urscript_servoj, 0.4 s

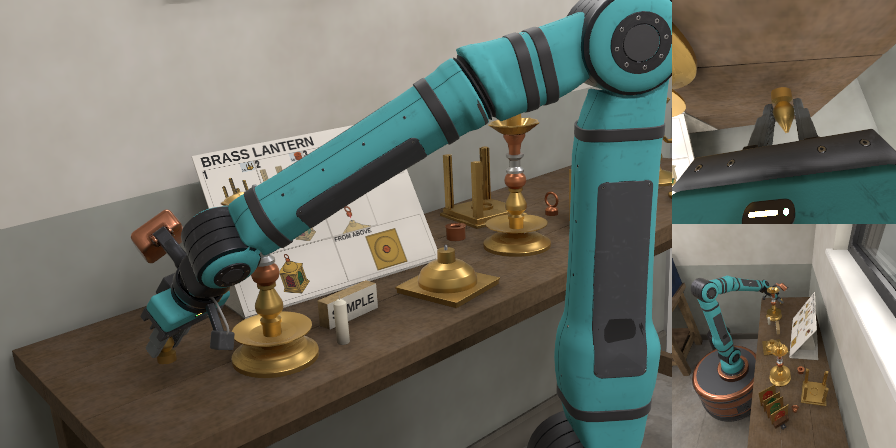R joints -64 -8 126 -45 37 70, 398 485 56, 61 28 -74, -42 91 0, 27. Camera -636 690 516, 86 -42 -29, -46 -89 -9
servoj([-1.1233, -0.1482, 2.1954, -0.7876, 0.6407, 1.2257])
rq_move(193)

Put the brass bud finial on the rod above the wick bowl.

servoj([-1.1649, -0.2280, 2.0631, -0.6257, 0.8036, 1.0085])
rq_move(255)
